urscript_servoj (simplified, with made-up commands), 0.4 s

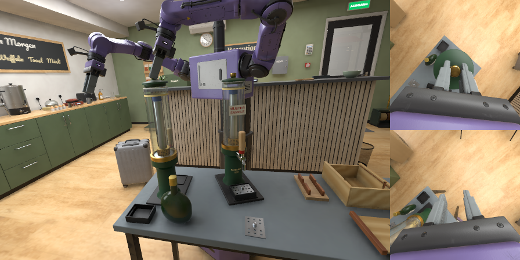R joints 126 35 54 75 87 76 12, 673 -246 472, 42 1 -91, 0 -100 -1, 36. L joints 130 32 70 99 87 80 11, 539 56 513, 36 -20 -91, -48 -88 0, 23. Torso joints 838. Base. Camera 924 621 498, -69 -67 -29, -68 73 -7
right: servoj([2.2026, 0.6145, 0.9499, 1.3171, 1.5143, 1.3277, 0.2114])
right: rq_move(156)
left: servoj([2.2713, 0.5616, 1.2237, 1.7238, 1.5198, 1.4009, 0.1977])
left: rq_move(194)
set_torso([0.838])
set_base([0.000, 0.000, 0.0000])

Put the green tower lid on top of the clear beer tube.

right: servoj([2.2033, 0.6147, 0.9499, 1.3185, 1.5138, 1.3278, 0.2124])
left: servoj([2.2553, 0.5684, 1.2155, 1.7439, 1.5059, 1.3759, 0.2205])
left: rq_move(255)
set_base([0.000, 0.000, 0.0002])
